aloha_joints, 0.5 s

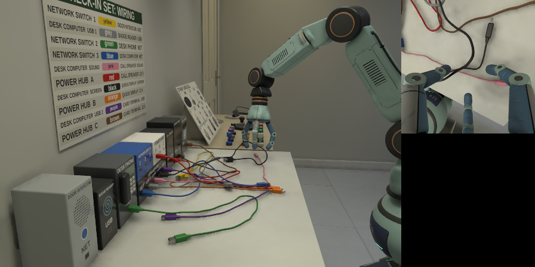R joints 32 15 100 22 62 54, 409 -182 68, 4 25 -97, -14 -96 -25, 74, tips 0 -45 147, 39 23 146, -39 22 146. Torso joints 115. Base. Camera 393 1000 381, 18 -96 -22, -98 -19 -1
[0.558, 0.258, 1.751, 0.392, 1.088, 0.950, 0.52, 0.000, -0.045, 0.147, 0.039, 0.023, 0.146, -0.039, 0.022, 0.146, 0.115, 0.000, 0.000, 0.000]

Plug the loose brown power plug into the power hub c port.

[0.568, 0.196, 1.674, 0.369, 1.222, 0.997, 0.52, 0.000, -0.045, 0.147, 0.040, 0.023, 0.146, -0.039, 0.022, 0.146, 0.115, 0.000, 0.000, 0.000]
